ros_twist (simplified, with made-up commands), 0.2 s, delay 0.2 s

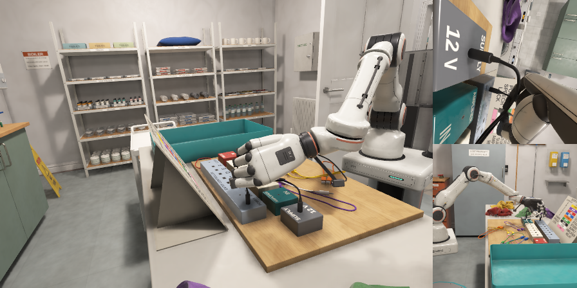R 838 -60 109, 14 -88 -45, 99 15 2, 0, tips 24 54 155, 26 79 156, 9 64 89, -15 61 79, -32 60 72. Base. Camera 1209 407 388, -53 -80 -29, -82 57 -6

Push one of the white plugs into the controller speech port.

twist: {linear: {x: -0.001, y: 0.000, z: -0.002}, angular: {x: -0.01, y: 0.01, z: -0.01}}
gripper: {position: 0.000}
thumb: {thumb_x: -0.006, thumb_y: -0.020, thumb_z: 0.008}
index: {index_x: -0.005, index_y: 0.020, index_z: 0.015}
middle: {middle_x: 0.000, middle_y: 0.000, middle_z: 0.000}
ring: {ring_x: 0.000, ring_y: 0.000, ring_z: 0.000}
little: {little_x: 0.000, little_y: 0.000, little_z: 0.000}
cmd_vel: {linear: {x: 0.000, y: 0.000}, angular: {z: 0.00}}
